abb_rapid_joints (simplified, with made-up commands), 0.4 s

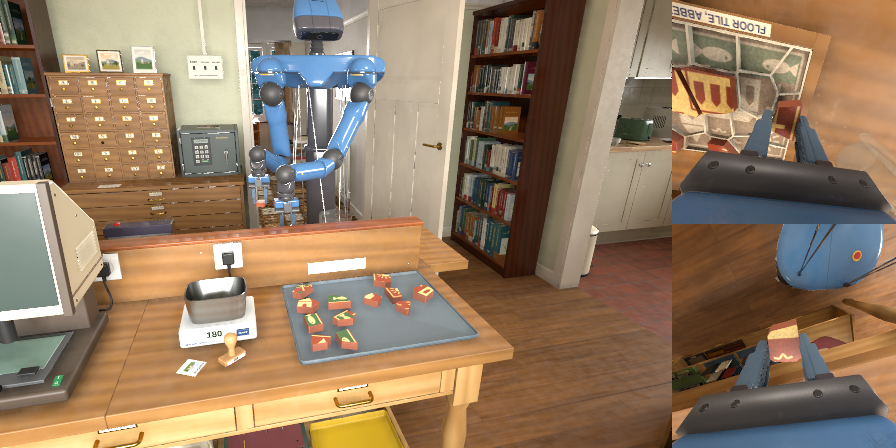R joints 12 -24 137 0 -113 -19, 271 -255 96, 0 0 -100, -13 99 0, 42. L joints -32 36 59 0 -95 48, 557 -78 68, 0 0 -100, -29 96 0, 34. Torso joints 691. Base. Camera 2102 198 642, -94 -5 -34, -5 100 0
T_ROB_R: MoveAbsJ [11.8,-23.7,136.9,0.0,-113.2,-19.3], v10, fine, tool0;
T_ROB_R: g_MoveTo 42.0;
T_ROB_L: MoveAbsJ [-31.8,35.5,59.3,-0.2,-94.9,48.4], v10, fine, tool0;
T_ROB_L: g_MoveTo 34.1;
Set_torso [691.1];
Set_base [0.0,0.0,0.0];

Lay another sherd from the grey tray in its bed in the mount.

T_ROB_R: MoveAbsJ [11.8,-23.7,137.0,0.0,-113.3,-19.3], v10, fine, tool0;
T_ROB_R: g_MoveTo 32.5;
T_ROB_L: MoveAbsJ [-31.7,36.1,55.0,-0.2,-91.1,47.9], v50, fine, tool0;
T_ROB_L: g_MoveTo 24.5;
